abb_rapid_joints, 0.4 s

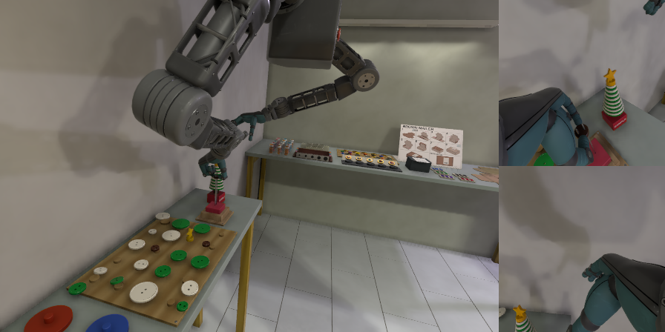R joints -65 22 20 129 93 -20 -32, 259 -304 266, 31 52 -79, 95 -20 24, 96, tips 15 -12 123, 21 106 124, 4 106 125, -13 107 122. L joints 24 35 -94 112 -13 -55 92, 250 -28 145, -11 -28 -95, -95 30 2, 10, tips 18 -29 107, 18 -63 108, 6 -45 62, -10 -43 56. Torso joints 768. Base. Camera -83 799 479, 24 -92 -30, -96 -27 7
T_ROB_R: MoveAbsJ [-65.1,21.7,20.1,129.4,92.6,-20.2,-32.1], vmax, fine, tool0;
T_ROB_R: g_MoveTo 96.0;
T_ROB_R: Set_thumb [14.9,-12.0,123.1];
T_ROB_R: Set_index [21.1,105.7,124.2];
T_ROB_R: Set_middle [3.9,106.3,125.3];
T_ROB_R: Set_ring [-12.5,106.7,121.6];
T_ROB_L: MoveAbsJ [23.9,34.6,-93.6,112.5,-12.9,-55.0,91.7], vmax, fine, tool0;
T_ROB_L: g_MoveTo 10.0;
T_ROB_L: Set_thumb [17.7,-28.9,106.9];
T_ROB_L: Set_index [18.3,-63.2,108.0];
T_ROB_L: Set_middle [6.3,-44.7,62.5];
T_ROB_L: Set_ring [-10.1,-43.2,56.0];
Set_torso [768.0];
Set_base [0.0,0.0,0.0];

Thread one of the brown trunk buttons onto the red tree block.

T_ROB_L: MoveAbsJ [21.0,30.0,-94.4,97.9,-19.0,-46.1,97.3], vmax, fine, tool0;
T_ROB_L: g_MoveTo 0.0;
T_ROB_L: Set_thumb [17.0,-31.1,105.6];
T_ROB_L: Set_index [19.4,-56.3,104.4];
T_ROB_L: Set_middle [6.3,-44.7,62.4];
T_ROB_L: Set_ring [-10.1,-43.3,56.0];
Set_base [0.0,-0.1,0.0];
